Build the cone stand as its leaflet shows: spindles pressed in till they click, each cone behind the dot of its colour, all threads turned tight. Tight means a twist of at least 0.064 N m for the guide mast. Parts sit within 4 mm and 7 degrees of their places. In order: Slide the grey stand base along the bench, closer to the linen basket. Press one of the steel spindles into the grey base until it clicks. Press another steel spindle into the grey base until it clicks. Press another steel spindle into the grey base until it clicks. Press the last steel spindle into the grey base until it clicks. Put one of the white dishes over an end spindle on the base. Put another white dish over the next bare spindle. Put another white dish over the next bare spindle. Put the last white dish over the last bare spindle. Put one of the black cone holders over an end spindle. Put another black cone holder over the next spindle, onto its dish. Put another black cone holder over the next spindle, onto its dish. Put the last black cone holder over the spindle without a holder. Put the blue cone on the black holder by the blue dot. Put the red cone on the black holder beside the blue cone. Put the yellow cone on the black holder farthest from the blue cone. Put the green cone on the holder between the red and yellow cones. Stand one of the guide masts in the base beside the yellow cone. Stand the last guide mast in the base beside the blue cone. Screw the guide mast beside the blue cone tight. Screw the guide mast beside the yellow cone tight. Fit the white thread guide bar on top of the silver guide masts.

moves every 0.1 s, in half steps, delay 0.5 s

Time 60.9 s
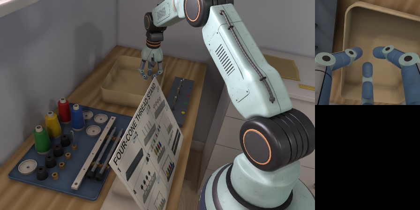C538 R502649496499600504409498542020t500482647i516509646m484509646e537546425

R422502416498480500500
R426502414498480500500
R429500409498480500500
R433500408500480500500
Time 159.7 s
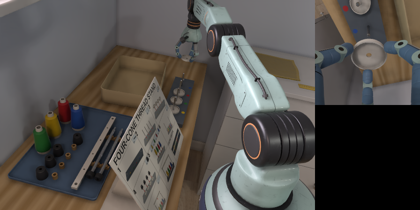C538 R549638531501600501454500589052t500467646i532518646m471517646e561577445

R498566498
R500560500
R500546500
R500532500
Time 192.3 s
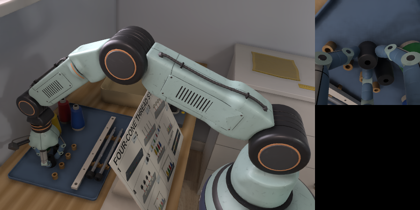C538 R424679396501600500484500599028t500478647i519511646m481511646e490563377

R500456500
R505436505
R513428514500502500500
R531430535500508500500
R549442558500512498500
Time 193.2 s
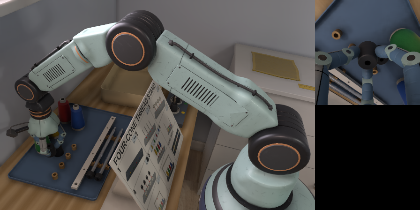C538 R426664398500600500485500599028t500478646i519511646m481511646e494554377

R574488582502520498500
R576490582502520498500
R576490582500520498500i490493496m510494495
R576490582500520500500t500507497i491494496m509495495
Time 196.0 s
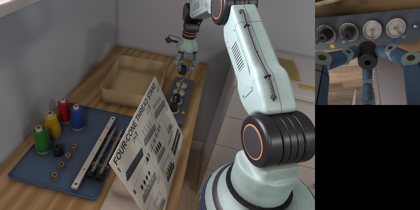C538 R544642512500600499576500565028t500478646i519511646m481511646e556546432

R490514502
R483530505
R487536504498500500500
R494534503
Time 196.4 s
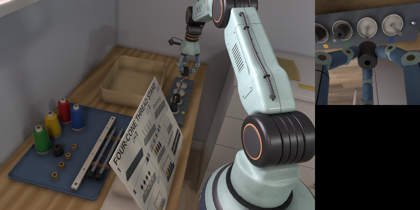C538 R546645513500600500577500564028t500478646i519511646m481511646e558549434

R498528500500500502500
R500522500
hold
R500504500
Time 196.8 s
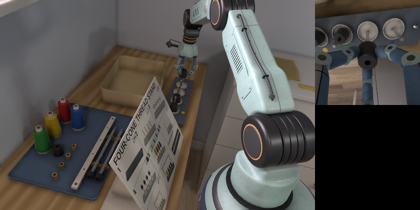C538 R544649514501600499577500564028t500478646i519511646m481511646e557551435

R500500500
hold
R500502500
R500520500
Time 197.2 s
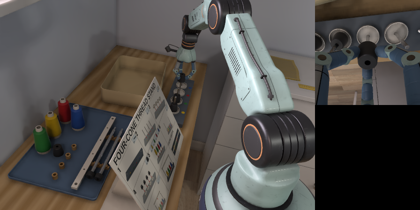C538 R544655514500600499577501564028t500478646i519511646m481511646e556555437

R500538500
R500552500
R500556500
R500548500
R500538500
R500530500
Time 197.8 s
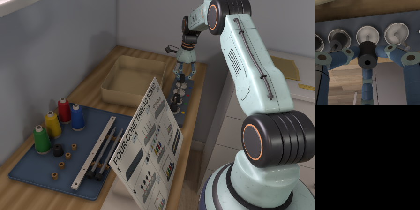C538 R544657514500600499577501564028t500478646i519511646m481511646e556556437

R500522500t500506498i493495497m507496497
R500512500t500502499i498498499m502499499
Rt500499500i501501500m499501500
Rt500497500i503502500m497502500
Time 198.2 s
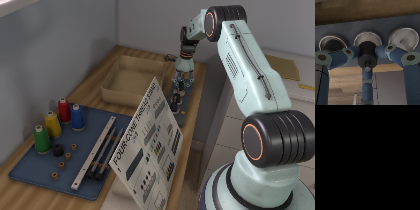C538 R544668514500600499577501564028t500478646i519511646m481511646e556563440

Rt500495500i504503500m496502500
Rt500494500i505503500m495503500
hold
hold
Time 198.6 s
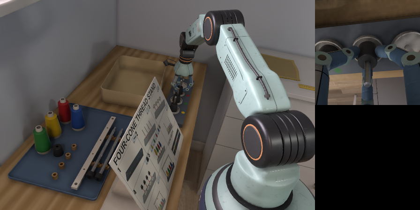C538 R544673514500600499577501564028t500478647i520511647m480511646e556566441

hold
hold
R500480500
R500456500t500501500i499499500
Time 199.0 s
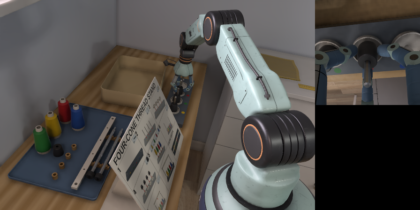C538 R544673514500600499577501564038t500473647i523513647m477513646e556566441

R500428498t500504499i494497498m505497499
R498410498t500501500i499500500m501500500
R486414490500494500500t500504498i494497498m505497498
R468426481500484500500t500499501i502501501m499500501
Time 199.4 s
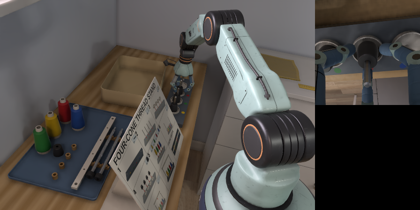C538 R544673514500600499577501564043t500470647i526515647m474515646e556566441

R443450465500476498500
R425472452498468498500t500498501m498501501
R413488444498464500500
R412500440500462500500
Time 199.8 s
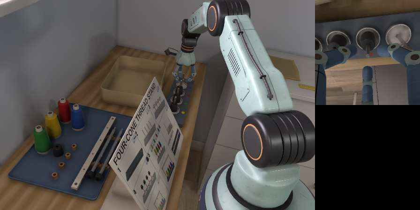C538 R543656514499600500576501564038t500473646i523513646m476514646e556557438

R416508440500458500500
R416510438500456500500
R420508437500456502500
R420508437498456502500
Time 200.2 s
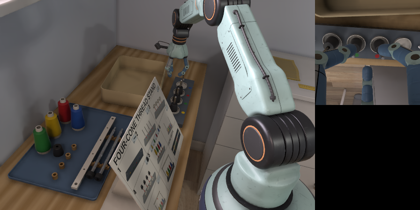C538 R530647505500600499562500579039t500472647i524514647m476514647e550547431

R422508437500454500500
R424510436500454500500
R423508434500452500500
R425508434500452500500
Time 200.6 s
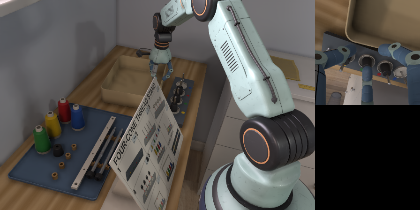C538 R511648492500600500534500594040t500472647i524514647m476514646e541542424

R428508436500452500500
R429510433500452500500
R427508432500450502500
R427508432498450502500
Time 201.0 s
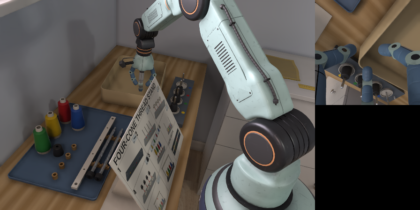C538 R494650477500600500499500600040t500472647i524514647m476514646e532539416

R429508431498452500500
R429508429500452500500
R431506429500454500500
R431508429500454500500
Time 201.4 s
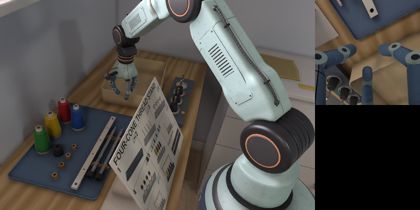C538 R478652463500600501463499593040t500472647i524514647m476514646e524538409

R431508429500454500500
R430508427500454500500
R430510425500456502500
R431512423500458502500
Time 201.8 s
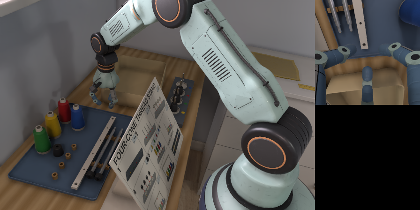C538 R463654447500600501431499573040t500472647i524514647m476514646e516539402

R432518425500460500500
R432524427500464500500
R439536434500468500500
R451542444500474500500
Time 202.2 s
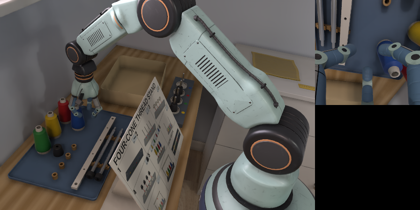C538 R447655431500600501410500544040t500472647i524514647m476514646e509542394

R469542465500482502500
R485536482500490502500
R495522495
hold
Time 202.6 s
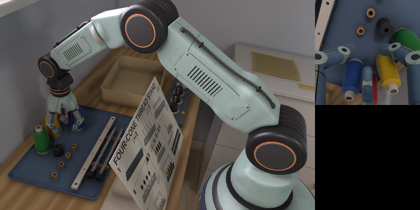C538 R433660415500600501401500517040t500472647i524514647m476514646e500548386

R500500500
hold
R500502500
R500514500
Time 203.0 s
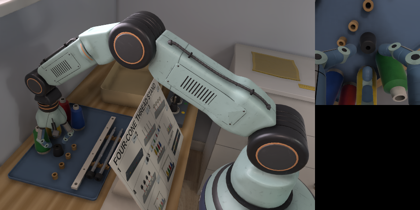C538 R427668408500600502400500505040t500472647i524514647m476514646e495556383

R500526500
R500534500
R500536500
R500530500
R500522500
